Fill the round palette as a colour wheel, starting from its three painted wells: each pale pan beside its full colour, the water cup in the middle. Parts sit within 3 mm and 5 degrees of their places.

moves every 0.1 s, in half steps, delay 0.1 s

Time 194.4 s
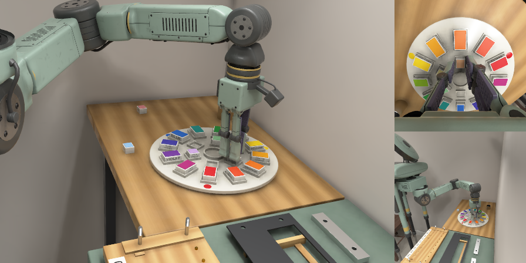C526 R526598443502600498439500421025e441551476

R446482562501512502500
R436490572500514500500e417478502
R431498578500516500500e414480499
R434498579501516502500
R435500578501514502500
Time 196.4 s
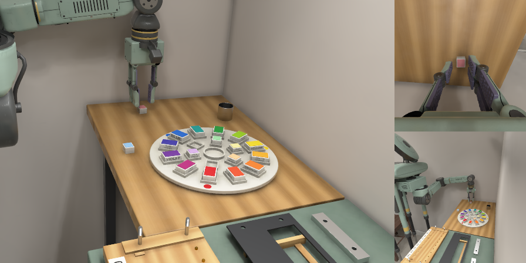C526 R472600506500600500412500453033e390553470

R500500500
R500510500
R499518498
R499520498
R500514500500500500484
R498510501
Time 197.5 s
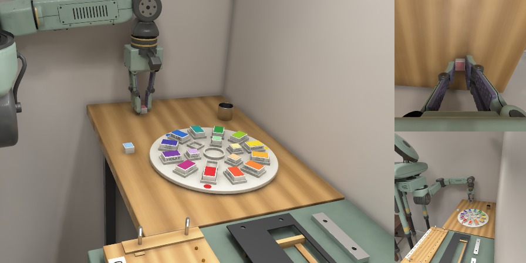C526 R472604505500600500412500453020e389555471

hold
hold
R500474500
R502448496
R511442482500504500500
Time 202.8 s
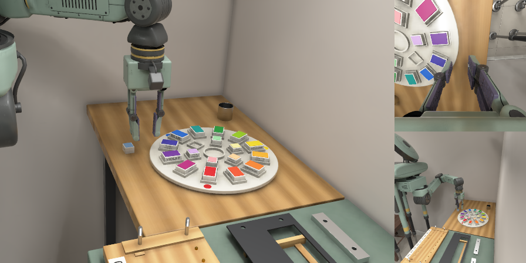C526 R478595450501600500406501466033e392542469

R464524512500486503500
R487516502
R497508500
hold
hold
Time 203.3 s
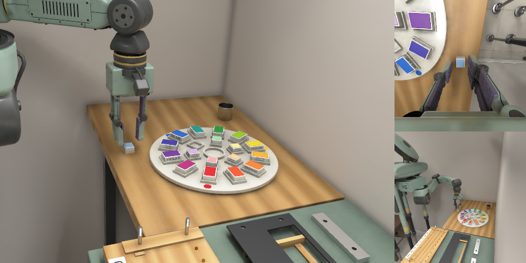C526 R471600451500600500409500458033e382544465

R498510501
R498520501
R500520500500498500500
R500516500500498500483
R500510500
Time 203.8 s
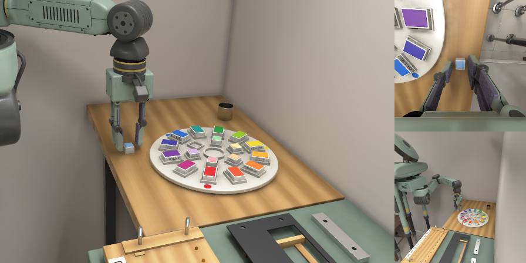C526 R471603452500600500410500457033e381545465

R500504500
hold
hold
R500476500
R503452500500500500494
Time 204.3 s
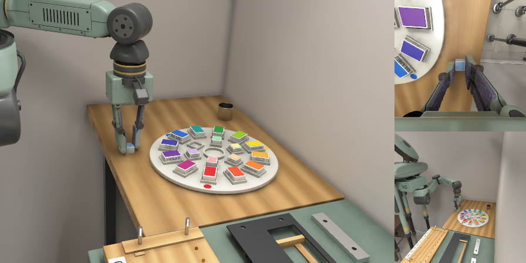C526 R471604452500600500410500457020e381546465

R522448503500492500500
R545460507500484500500
R571474512500474500500
R591488515499466498500
R602500517499462498500
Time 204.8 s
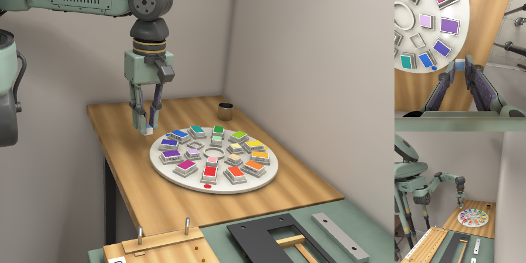C526 R483593454500600499418499443019e391538467

R599506516502462499500
R589512513502466499500e585496517
R571518512500472497500e567528520
R543518508500484497500e539534516
R515514504502494499500
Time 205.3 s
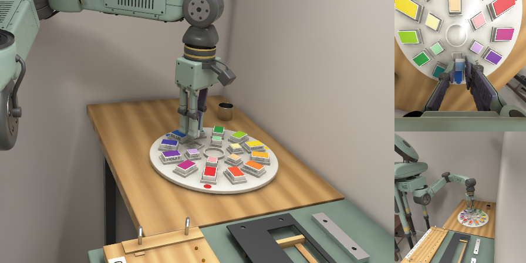C526 R506596457500600499438499421019e415536473

hold
R499502498
hold
hold
R500508500497500500500
R500518500
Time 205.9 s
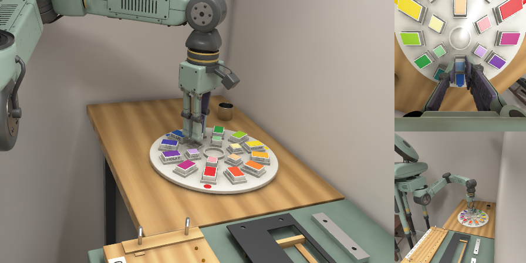C526 R506597457501600500439500421019e417538474

R500520500
R500516500
R500510500
R500508500
hold
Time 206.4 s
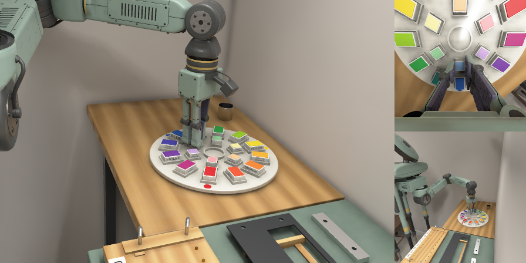C526 R506601457501600498439499421019e417541475

hold
R500502500500500500510
R500500500500500500505
hold
hold
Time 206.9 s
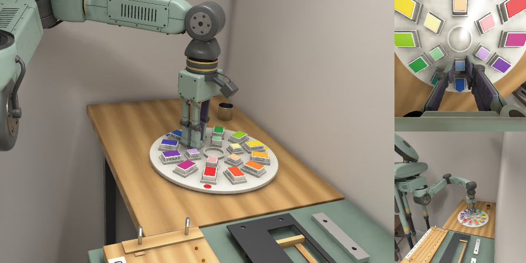C526 R506602457501600499439499421025e417541475

hold
hold
R501478502
R504458509
R514458532
R523468558500500500528
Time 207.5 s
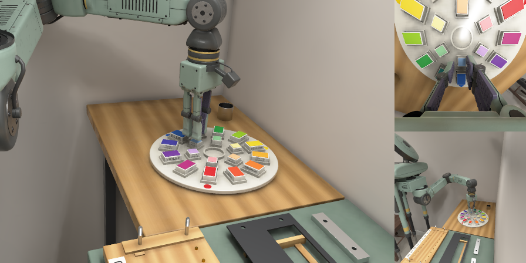C526 R507596459501600499439500421025e417539474

R531482579
R536492593
R541498599503500500500
R543500602
R542504601
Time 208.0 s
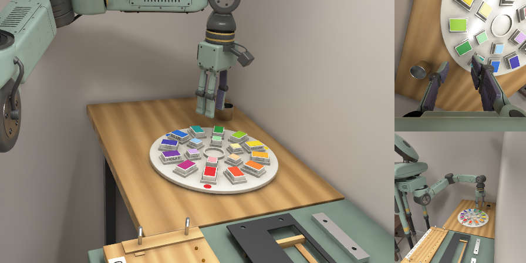C526 R517592483500600499439499421051e425539475

R540506598
R534510587503500500500
R528512571
R518512541
R507510517
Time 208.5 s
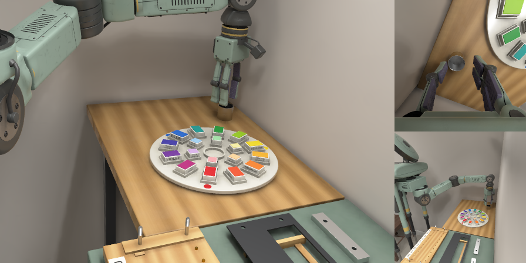C526 R526594505500600499439499421053e441543474

hold
hold
hold
R498514501
R498528501
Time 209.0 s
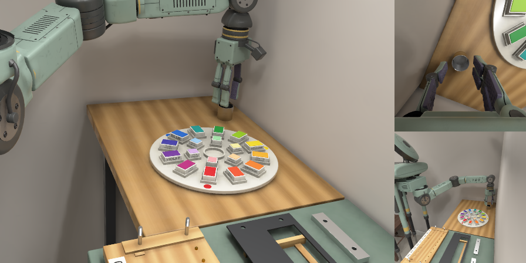C526 R526595506500600500439500421053e442544474

R498532501
R500524500500500500476
R500514500
R500506500
R500502500
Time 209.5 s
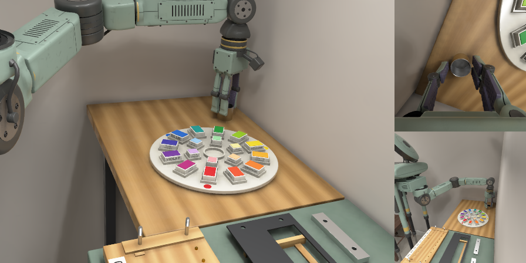C526 R526601506500600500439500421045e441547475

hold
hold
hold
hold
R500474500
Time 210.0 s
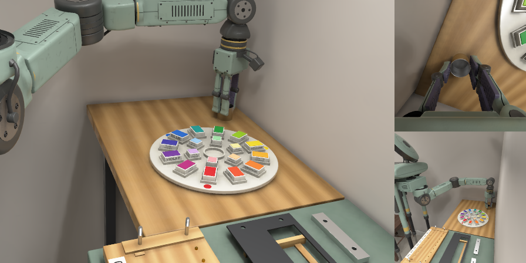C526 R526601506500600500439500421038e441547475

R499450496
R496444478
R492458456
R489474434
R486488413
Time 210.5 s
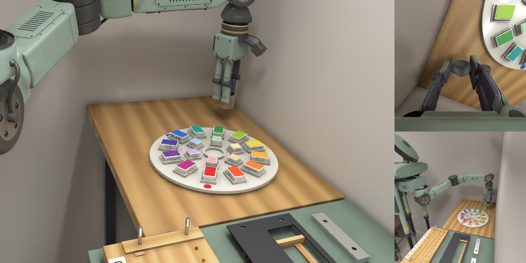C526 R525590500500600500439500421038e439542474

R485494402
R485498402
R484500400
R482502399
R482504399497500500500
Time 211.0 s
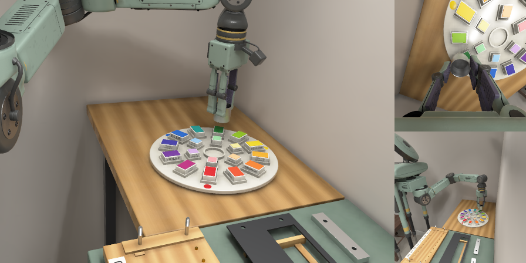C526 R520589473500600501439501421038e431537474

R484508400
R486514413
R491520430
R495518459
R497514482
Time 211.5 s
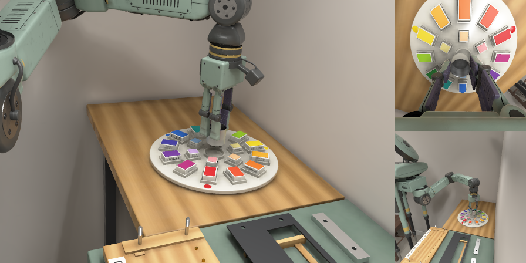C526 R517593451500600500439500421038e429535473

hold
R500502500
hold
hold
R503508500
R503514500500498500500
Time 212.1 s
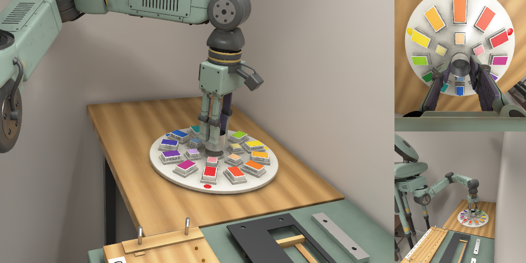C526 R517594450500600499439500421038e429536474

R500514500
R500510500
R500510500
R500510500
R500508500
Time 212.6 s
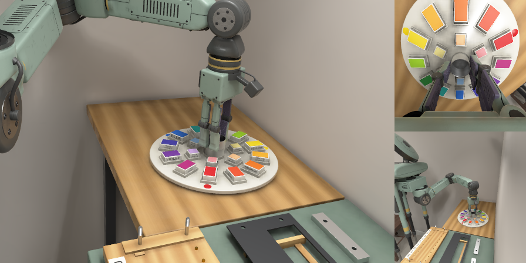C526 R517598450500600499440500420038e429538474

R500506500
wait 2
R500502500
R500498500
hold
R500500500
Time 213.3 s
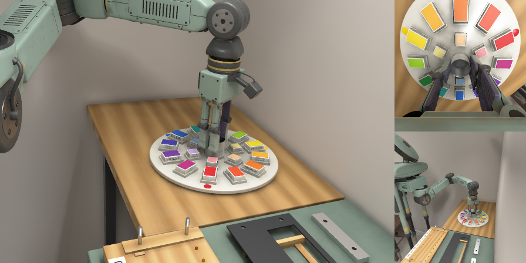C526 R517598450500600499440500420038e429538474

R500504500
R500506500
hold
hold
R500502500500500500510
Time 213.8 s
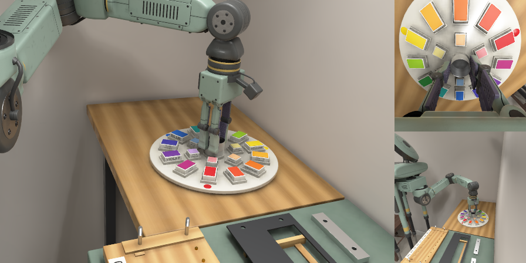C526 R517598450500600499440500420038e429538474

hold
R500500500
hold
hold
hold
R500480500
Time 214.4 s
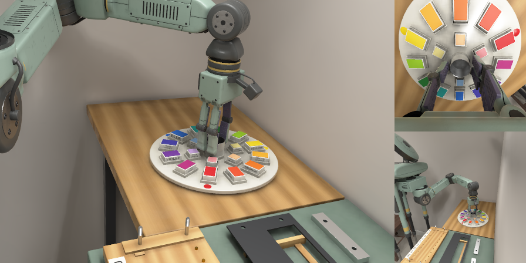C526 R517599450500600499440500420048e429538474

R500456500500500500540
R503432498500500500540
R506414495500500500540
R513406488500500500540
R518406484500500500540
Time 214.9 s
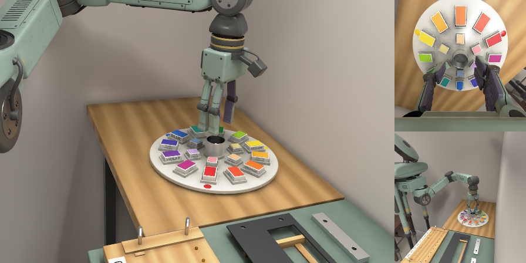C526 R517585449501600500440500420064e430532472

R524410482501500502540
R526420481501500502539e543476484
R524438482e542498494
R519456486e532500493
R510478493
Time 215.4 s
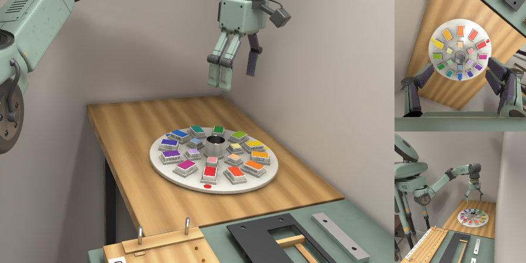C526 R523562445500600500440500420108e439524468

hold
hold
hold
hold
hold
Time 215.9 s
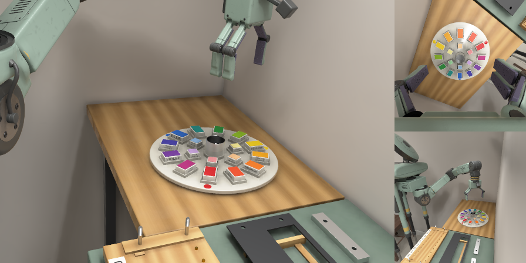C526 R524559444500600500440500420120e441524467

hold
hold
hold
hold
hold
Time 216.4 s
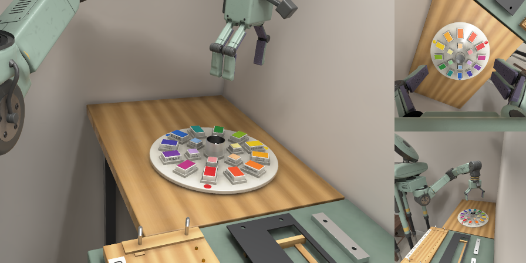C526 R524559444500600500440500420120e441524467

done
